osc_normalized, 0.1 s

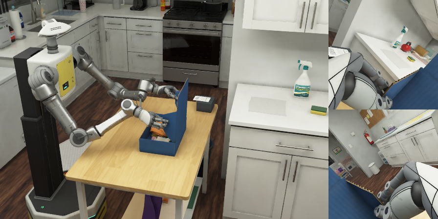R 788 -184 223, 85 37 -38, 40 -92 0, 0, tips 17 41 135, 25 58 137, 6 56 135, -12 53 131. L 805 146 223, 80 -46 -38, -50 -87 0, 1, tips 17 -40 134, 25 -58 136, 7 -56 135, -11 -52 131. Base. Camera 1169 -2017 1245, -18 87 -45, 98 21 0

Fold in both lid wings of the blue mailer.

[0.001, 0.012, 0.001, 0.003, 0.000, -0.023, 0.99, 0.000, 0.000, 0.000, 0.000, -0.007, -0.003, 0.000, 0.000, 0.000, 0.000, 0.000, 0.000, -0.001, -0.014, 0.002, -0.003, -0.006, 0.020, 1.00, 0.000, 0.000, 0.000, 0.000, 0.000, 0.000, 0.000, 0.000, 0.000, 0.000, 0.000, 0.000, 0.000, 0.000, 0.000]
